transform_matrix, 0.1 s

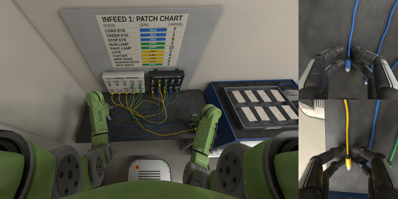R 358 -315 14, -1 3 -100, 98 19 0, 14, tips 19 -16 146, 18 14 145, -18 15 145, -18 -15 145. L 455 302 14, 1 -3 -100, -99 -14 0, 12, tips 19 14 146, 18 -14 146, -18 -14 145, -18 15 145. Base. Head 0 57. Camera 100 0 801, 54 0 -84, 0 -100 0
right matrix: -0.188 0.982 -0.007 0.358 0.982 0.188 0.028 -0.315 0.028 -0.002 -1.000 0.014; gripper: 0.014; thumb: 0.019 -0.016 0.146; index: 0.018 0.014 0.145; middle: -0.018 0.015 0.145; ring: -0.018 -0.015 0.145
left matrix: 0.136 -0.991 0.009 0.455 -0.990 -0.136 -0.029 0.302 0.029 -0.005 -1.000 0.014; gripper: 0.012; thumb: 0.019 0.014 0.146; index: 0.018 -0.014 0.146; middle: -0.018 -0.014 0.145; ring: -0.018 0.015 0.145
base: 0.000 0.000 0.000
head: 0.000 1.000

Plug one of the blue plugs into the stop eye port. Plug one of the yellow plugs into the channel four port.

right matrix: -0.187 0.982 -0.008 0.358 0.982 0.187 0.028 -0.315 0.029 -0.003 -1.000 0.009; gripper: 0.000; thumb: 0.019 0.003 0.136; index: 0.018 -0.013 0.131; middle: -0.018 -0.014 0.131; ring: -0.018 0.014 0.131
left matrix: 0.137 -0.991 0.003 0.454 -0.990 -0.137 -0.032 0.301 0.032 0.001 -0.999 0.009; gripper: 0.000; thumb: 0.019 -0.001 0.139; index: 0.018 0.007 0.135; middle: -0.018 0.008 0.135; ring: -0.018 -0.008 0.135
